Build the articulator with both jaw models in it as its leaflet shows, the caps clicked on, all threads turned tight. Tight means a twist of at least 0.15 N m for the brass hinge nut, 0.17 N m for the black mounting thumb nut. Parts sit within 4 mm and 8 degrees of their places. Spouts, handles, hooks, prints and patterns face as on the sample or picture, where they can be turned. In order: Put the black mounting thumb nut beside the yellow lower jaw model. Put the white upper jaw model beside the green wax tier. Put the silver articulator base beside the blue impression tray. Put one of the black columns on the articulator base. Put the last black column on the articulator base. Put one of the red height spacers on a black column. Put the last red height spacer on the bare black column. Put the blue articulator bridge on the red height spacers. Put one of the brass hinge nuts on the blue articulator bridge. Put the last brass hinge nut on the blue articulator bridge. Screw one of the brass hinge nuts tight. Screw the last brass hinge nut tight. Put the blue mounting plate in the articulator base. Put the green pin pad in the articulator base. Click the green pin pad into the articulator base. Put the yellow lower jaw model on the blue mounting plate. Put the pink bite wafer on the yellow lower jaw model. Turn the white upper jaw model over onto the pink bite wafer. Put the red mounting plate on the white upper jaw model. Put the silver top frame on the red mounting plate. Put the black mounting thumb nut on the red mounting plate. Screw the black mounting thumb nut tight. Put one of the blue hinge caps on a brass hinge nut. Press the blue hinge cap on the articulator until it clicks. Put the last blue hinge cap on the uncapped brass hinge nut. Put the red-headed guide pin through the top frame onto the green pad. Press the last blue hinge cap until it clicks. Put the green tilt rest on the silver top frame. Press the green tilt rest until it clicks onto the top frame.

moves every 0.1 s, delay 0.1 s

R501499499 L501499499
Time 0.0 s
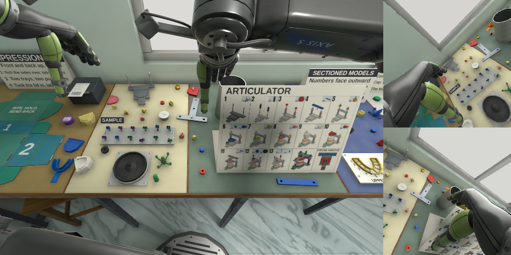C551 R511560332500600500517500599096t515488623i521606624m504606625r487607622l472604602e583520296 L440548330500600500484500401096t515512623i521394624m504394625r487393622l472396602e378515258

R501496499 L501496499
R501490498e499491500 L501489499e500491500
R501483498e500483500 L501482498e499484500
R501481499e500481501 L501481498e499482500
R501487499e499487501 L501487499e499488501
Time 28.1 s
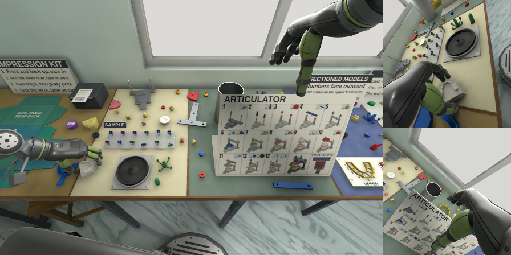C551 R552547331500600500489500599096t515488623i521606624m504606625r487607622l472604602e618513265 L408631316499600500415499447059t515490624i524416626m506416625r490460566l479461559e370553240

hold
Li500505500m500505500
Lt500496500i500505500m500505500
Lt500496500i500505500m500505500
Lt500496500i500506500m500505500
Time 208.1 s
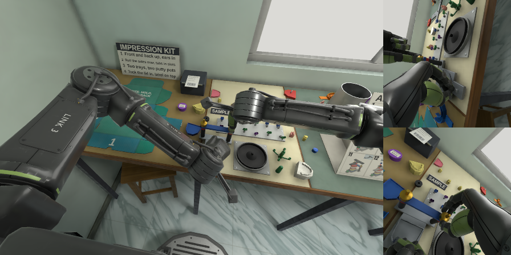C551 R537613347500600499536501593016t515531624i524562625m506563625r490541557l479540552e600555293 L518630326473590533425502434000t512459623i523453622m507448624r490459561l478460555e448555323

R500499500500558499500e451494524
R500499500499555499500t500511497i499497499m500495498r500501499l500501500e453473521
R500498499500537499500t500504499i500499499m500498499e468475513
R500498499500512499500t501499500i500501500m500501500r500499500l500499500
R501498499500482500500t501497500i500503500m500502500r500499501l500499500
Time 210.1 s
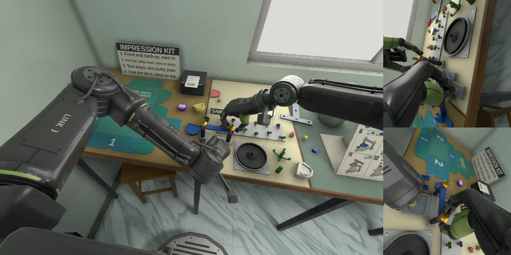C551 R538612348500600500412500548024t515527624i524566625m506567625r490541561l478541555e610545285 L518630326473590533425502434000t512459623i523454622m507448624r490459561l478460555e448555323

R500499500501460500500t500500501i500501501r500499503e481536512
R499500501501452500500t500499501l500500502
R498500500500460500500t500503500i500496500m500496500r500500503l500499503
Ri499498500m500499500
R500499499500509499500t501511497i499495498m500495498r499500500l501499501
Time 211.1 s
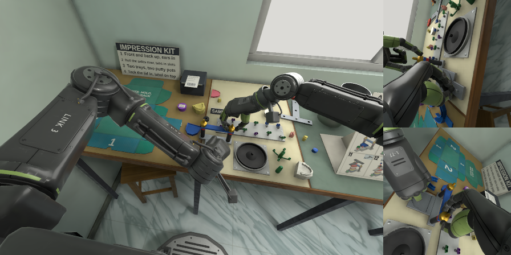C551 R538613347501600500409501542017t514532623i524565625m506563624r490540562l479540556e609557285 L518630326473590533425502434000t512459623i523454622m507448624r490459561l478460555e448555323

R498499499500535500500t504519494i498489497r500500497l500500498e505480497
R499499500500497500500l500500498e499500501
Rt504521493i498488497m500491497r500501497l500501498e498511501
R499499500t503520493l500501498
hold
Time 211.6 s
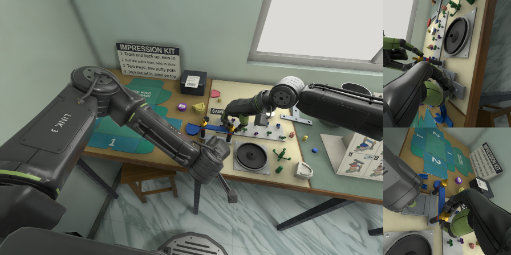C551 R538613348501600500418501557015t516532624i524564625m505561624r491541558l479540553e611553284 L518630326473590533425502434000t512459623i523454622m507448624r490459561l478460555e448555323

Ri498488496m500493497r499501499l500501499
Rt501518494i498490496m500494497
Rt500508498i499496499m500497499r500501500
Rt500499500i500501500m500501500r501499500l500499501
Rt500497500i500503500m500503500
Rt500496500i500504500m500504500
hold
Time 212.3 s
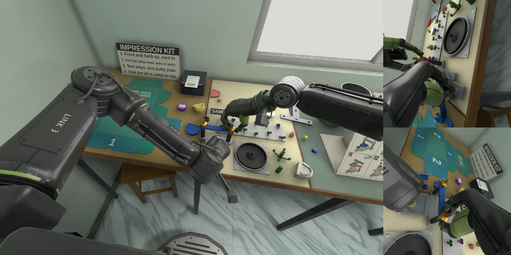C551 R538613347501600500418501557020t516530624i524566625m505563624r491541557l478540552e611553284 L518630326473590533425502434000t512459623i523454622m507448624r490459561l478460555e448555323

R499499499500501499500i500501500
R498499499501511498500m500501500r500499502l500500502e501500499
R496500499503524497500t500499500m500502500r499501505l501498503e501509498
R496499499503533498500t499499500m501502501r499500505l501499505e499516499
R498499500502538499500r499500504e495514503
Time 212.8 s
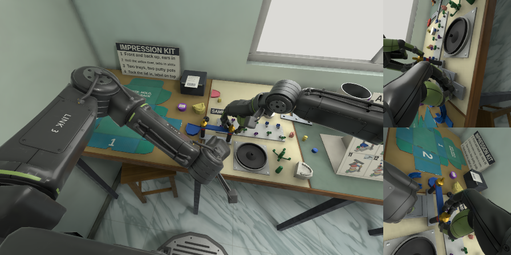C551 R537613347504600502434501575025t516527624i524568625m506567624r490540560l479539555e612555283 L518630326473590533425502434000t512459623i523454622m507448624r490459561l478460555e448555323

R498499501501540499500r500499503l500500503
R498499502500540499500t500499500r500500502
R498499501500533500500r500500502l500500502
R498498500501517500500r500500502
Rt500510500i500490500m500490500
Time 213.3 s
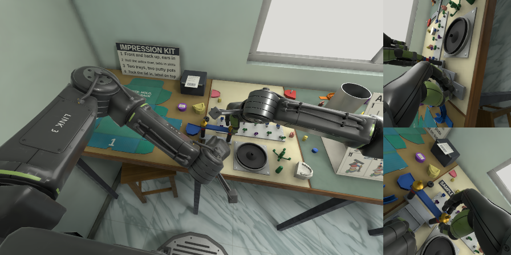C551 R537612348505600501495500600027t515526624i524568625m506568625r490540565l478539559e605561288 L518630326474590533425502434000t512459623i523454622m507448624r490459561l478460555e448555323

Rt500505499i499498499m500497499
Rt501514496i499494498m499493497r500501498l501500498
Rt502523491i498493496m499492494r500500497
Rt503526490i498489497m499489495l501500497
Rt502526491i498489497m500488496r500500497l501500497
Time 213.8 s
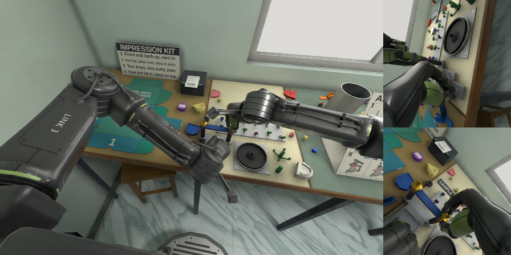C551 R537613347505600500495500600016t515531623i523563624m506563624r490540564l479539558e605561289 L518630326473590534425502434000t512459623i523454622m507448624r490459561l478460555e448555323

Rr500500497
Rt502525490l500500498
Rm500489495r500500497l500500498
Rl500500498
hold
Rm499489495r500501498l500501498
hold
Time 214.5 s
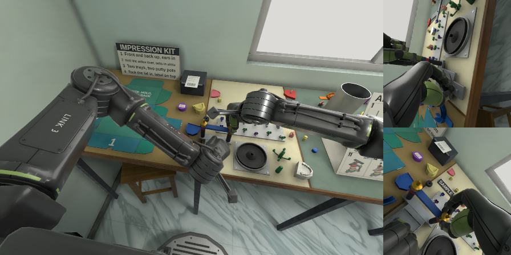C551 R537613347505600500495500600016t516531624i523562624m506562625r490540559l479539553e605561289 L518630326473590533425502434000t512459623i523454622m507448624r490459561l478460555e448555323

R499499501500502500500
R499498501500508500500t501525490r499501499l500501499
R499498501500512500500
R499498501500513500500
R500498501500514500500r500502499l500501499
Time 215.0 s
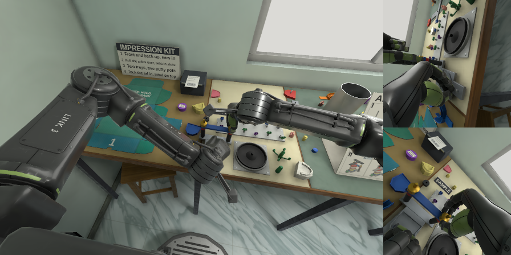C551 R537613347505600500507500600016t515531624i523562624m506562625r490541557l478541552e603561290 L518630326473590533425502434000t512459623i523454622m507448624r490459561l478460555e448555323

R500498501500514500500e489498508
R500498501500514500500
R500498501500514500500
R500498501500514499500
R500498501500515499500
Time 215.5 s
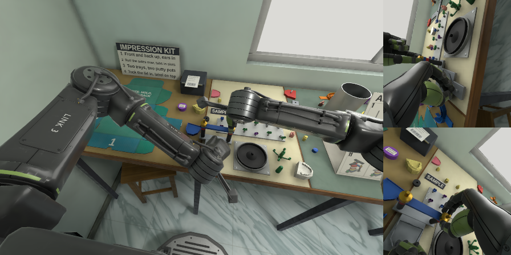C551 R537612347504600498535500594016t515531624i523562624m506562625r490543556l478542551e596562294 L518630326473590533425502434000t512459623i523454622m507448624r490459561l478460555e448555323

R500498501500515500500
R500498501500514500500
R500498501500514500500
R500498501500514499500
R500498501500514499500
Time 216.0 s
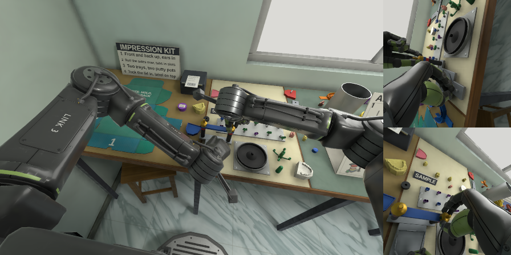C551 R537612348504600497556500583016t515531624i523562624m506562625r490543556l478542551e591564296 L518630326473590533425502434000t512459623i523454622m507448624r490459561l478460555e448555323

R500498501500514500500t500525490i499490497e489496506
R500498501500514500500e489490507
R501498501500514500500e489488507
R501498501500514500500e490489506
R501498501500514500500e490487506 Li502494503
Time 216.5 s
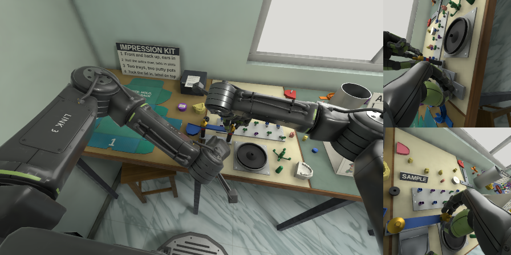C551 R537613348503600496575500566015t513531623i524561624m506563625r490543556l478542551e585562299 L518630326474590533425502434000t512459623i523454622m507448624r490459561l478460555e448555323

R501497501500512500500
Rt504525490
R501498500
hold
hold
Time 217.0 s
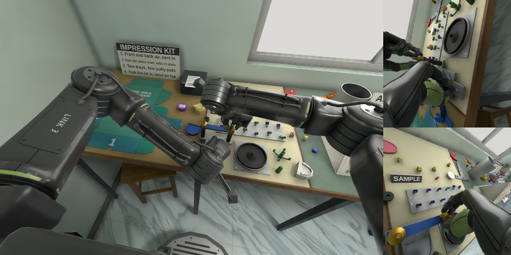C551 R537613348502600496583500555015t512531623i524561624m506563625r490543556l478542551e582559301 L518630326474590533425502434000t512459623i523454622m507448624r490459561l478460555e448555323

Rt502514495i499495498m500493497
Rt500501500i500499500m500499500
Rt500498500i500502500m500502500
Rt500497500i500504500m500504500 Li503493503
hold
Ri500501500m500502500
R500499499501490500500e508485499
